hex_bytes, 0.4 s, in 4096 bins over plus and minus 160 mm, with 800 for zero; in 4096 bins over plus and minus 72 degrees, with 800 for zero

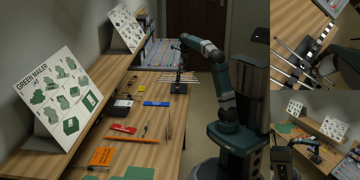R 280 875 1974, -17 79 -59, 24 62 75, 0, tips 16 38 125, 16 56 126, 7 45 63. Base. Camera 1025, -3 45 89, 100 7 0

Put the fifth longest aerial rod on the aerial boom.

80481881380B7B97A4FFF800800800800800800800800800800800800
